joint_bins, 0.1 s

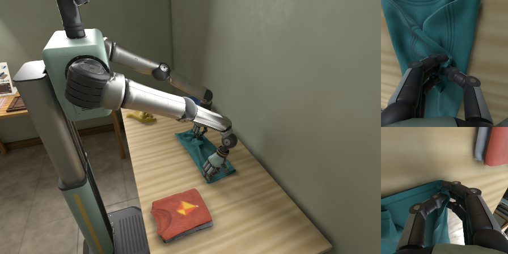R joints 66 -4 -143 21 -65 49 -59, 518 -181 32, -42 0 -91, -91 -8 41, 0, tips 0 -4 143, 23 3 144, 0 13 148, -23 3 144. L joints 69 -4 -133 21 -59 33 -47, 599 154 39, -16 0 -99, 98 8 -16, 0, tips 0 5 143, 23 -3 144, 0 -14 147, -23 -3 144. Torso joints 915. Base. Camera 149 -895 897, 29 77 -57, 94 -35 0

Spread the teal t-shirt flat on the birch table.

128 128 128 128 128 128 128 0 128 128 128 128 128 128 128 128 128 128 128 128 128 128 127 128 129 129 128 0 128 128 128 128 128 128 128 128 128 128 128 128 128 128 128 128
